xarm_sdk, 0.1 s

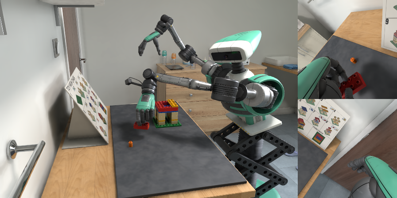R 541 -278 309, 0 -1 -100, 100 0 0, 96, tips 15 -12 123, 21 106 124, 4 106 125, -13 107 122, -28 104 102. L 671 220 71, 1 0 -100, -39 -92 -1, 7, tips 17 -31 107, 18 -62 108, 7 -44 67, -10 -40 59, -21 -40 54. Base. Camera 804 1152 513, -16 -93 -32, -98 18 -1
right.set_servo_cartesian([541.4, -277.7, 309.4, 180.0, 0.3, 90.2])
right.set_gripper_position(850)
right.move_thumb(15.0, -12.0, 123.1)
right.move_index(21.1, 105.6, 124.2)
right.move_middle(4.0, 106.3, 125.3)
right.move_ring(-12.5, 106.7, 121.6)
right.move_little(-28.1, 104.4, 102.2)
left.set_servo_cartesian([671.2, 220.2, 71.3, -179.6, -0.2, -23.2])
left.set_gripper_position(65)
left.move_thumb(17.4, -30.6, 106.9)
left.move_index(17.9, -62.1, 107.8)
left.move_middle(6.6, -43.8, 66.6)
left.move_ring(-9.6, -39.8, 59.1)
left.move_little(-21.1, -39.6, 53.6)
base.move(0.0, 0.0, 0.0)

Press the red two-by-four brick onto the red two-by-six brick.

right.move_thumb(14.9, -12.0, 123.1)
left.set_servo_cartesian([643.0, 186.2, 99.2, -180.2, -0.2, -40.4])
left.set_gripper_position(0)
left.move_thumb(18.4, -38.1, 103.4)
left.move_index(19.4, -55.6, 104.3)
left.move_middle(6.6, -43.8, 63.7)
left.move_ring(-9.6, -40.8, 57.5)
left.move_little(-21.1, -40.6, 51.9)
